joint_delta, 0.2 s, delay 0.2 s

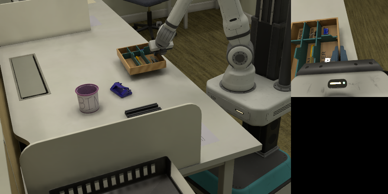R joints 49 11 140 -86 38 -44, 218 -394 60, -25 -66 -71, -94 33 2, 6. Torso joints 311. Base. Camera 1336 1058 870, -50 -70 -50, -80 60 -5

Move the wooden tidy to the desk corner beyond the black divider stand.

R417425501585508396494 B500500500
